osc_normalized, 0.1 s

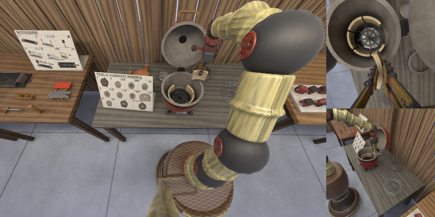R 596 -93 328, 1 -1 -100, 98 -21 1, 11. Base. Camera 40 187 940, 45 -3 -89, -6 -100 0

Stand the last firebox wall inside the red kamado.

[0.059, 0.121, -0.031, 0.003, 0.002, 0.041, 1.00, 0.000, 0.000, 0.000]
